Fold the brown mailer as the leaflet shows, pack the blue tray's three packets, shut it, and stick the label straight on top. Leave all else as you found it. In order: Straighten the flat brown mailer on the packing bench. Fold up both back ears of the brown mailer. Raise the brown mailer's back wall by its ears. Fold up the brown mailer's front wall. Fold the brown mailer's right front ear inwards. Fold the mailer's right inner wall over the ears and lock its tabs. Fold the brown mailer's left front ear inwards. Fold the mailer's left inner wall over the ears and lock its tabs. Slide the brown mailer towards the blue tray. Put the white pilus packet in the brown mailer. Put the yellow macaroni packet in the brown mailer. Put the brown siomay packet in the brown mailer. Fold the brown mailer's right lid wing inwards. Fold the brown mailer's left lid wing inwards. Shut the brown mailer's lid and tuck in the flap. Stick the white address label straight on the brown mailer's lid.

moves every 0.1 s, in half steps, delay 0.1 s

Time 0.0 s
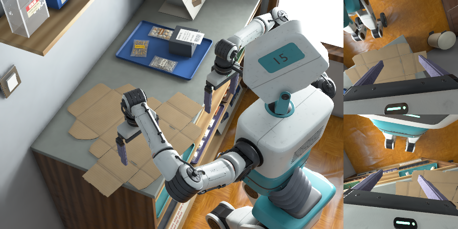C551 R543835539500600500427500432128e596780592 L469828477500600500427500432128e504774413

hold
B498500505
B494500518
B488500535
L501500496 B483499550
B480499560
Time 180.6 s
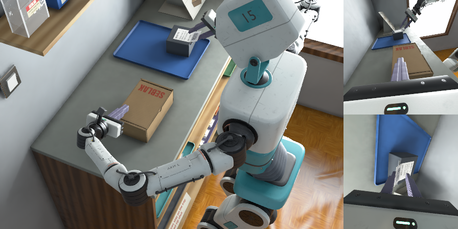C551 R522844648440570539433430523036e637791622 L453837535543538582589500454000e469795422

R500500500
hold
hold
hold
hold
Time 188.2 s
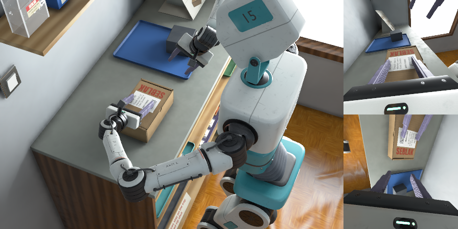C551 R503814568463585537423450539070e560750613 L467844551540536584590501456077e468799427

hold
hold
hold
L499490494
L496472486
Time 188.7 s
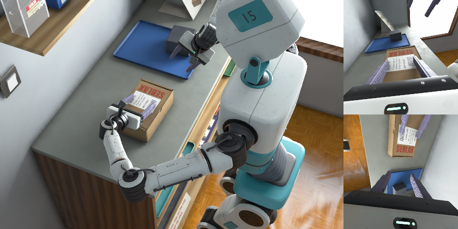C551 R505813570463585537422450538070e561750613 L468844550541536584590501455088e468799427

L494452466
L494446443
L493448430
L493452425
L493454425e530474441
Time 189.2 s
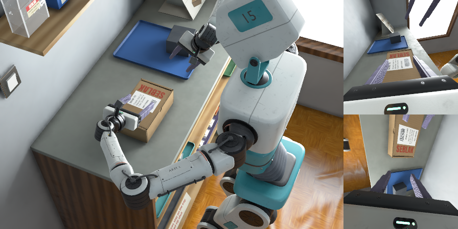C551 R505813571464585537422450538070e561750613 L467832539541537583590500456088e471793416

L493454430
L494464443
L496474458
L498486478
hold
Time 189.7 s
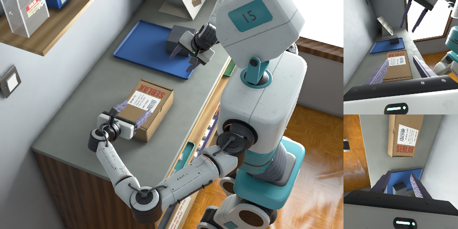C551 R505813571464585537422450538070e561750613 L465822522541537583590500456088e479788403

hold
hold
hold
hold
hold
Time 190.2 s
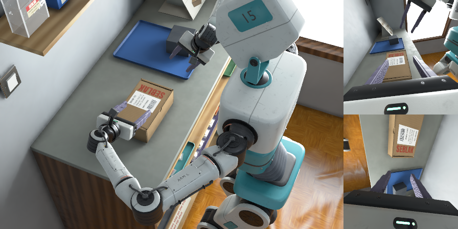C551 R505813571464585537422450538070e561750613 L465821521541537583589500455088e479788403

hold
hold
hold
hold
hold
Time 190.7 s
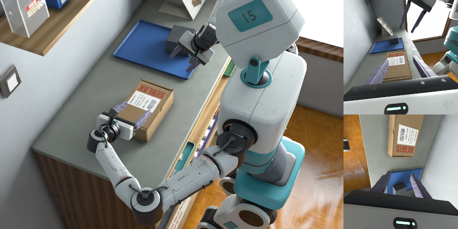C551 R505813571464585537422450538070e561750613 L465821521541537583589500455088e479788403

done
